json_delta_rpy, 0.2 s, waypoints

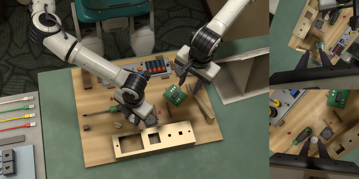R 548 -32 828, 0 0 -100, 77 64 0, 32. L 517 166 954, 0 0 -100, -77 -64 0, 44. Base. Camera 957 -140 1904, -43 12 -89, 21 98 3

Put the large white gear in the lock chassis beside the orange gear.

{"right": {"position": {"x": -0.2, "y": -0.2, "z": 11.3}, "rotation": {"roll": 0.0, "pitch": -0.1, "yaw": 0.6}, "grip": 0.17}, "left": {"rotation": {"roll": -0.1, "pitch": 0.0, "yaw": 0.5}}, "base": {"forward": -0.7, "left": 0.0, "turn_left": 0.0}}
